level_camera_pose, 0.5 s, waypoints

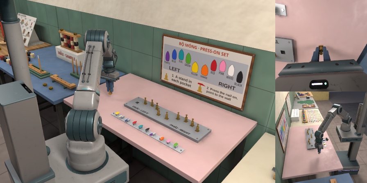R -162 698 1404, 0 100 0, -86 0 50, 12. Base. Camera 1581, 0 45 89, 100 -1 0
R459675601500600500414500550012 B500500500

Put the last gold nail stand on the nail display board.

R488673589500600500423500564000
